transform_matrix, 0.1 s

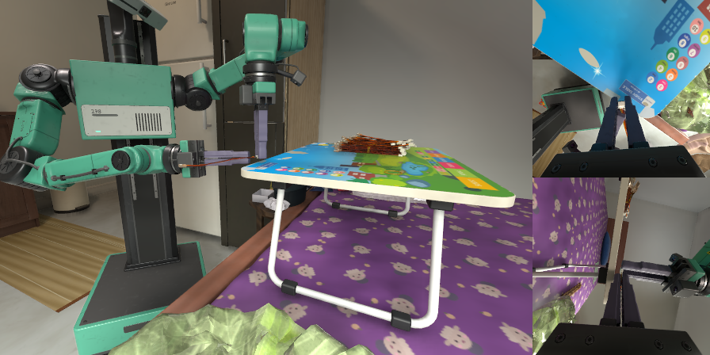R 447 257 752, 52 85 6, -10 -1 100, 2. L 456 292 763, 0 1 -100, 100 -6 0, 12. Camera 962 119 835, -91 33 -23, 34 94 0
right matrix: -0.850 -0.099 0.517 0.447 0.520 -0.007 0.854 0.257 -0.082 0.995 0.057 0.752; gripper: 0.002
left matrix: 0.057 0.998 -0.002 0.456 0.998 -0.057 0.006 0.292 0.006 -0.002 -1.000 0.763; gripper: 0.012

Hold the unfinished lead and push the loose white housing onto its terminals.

right matrix: -0.853 -0.100 0.513 0.447 0.516 -0.007 0.856 0.259 -0.082 0.995 0.058 0.750; gripper: 0.000
left matrix: 0.058 0.998 -0.002 0.455 0.998 -0.058 -0.001 0.290 -0.001 -0.002 -1.000 0.761; gripper: 0.000
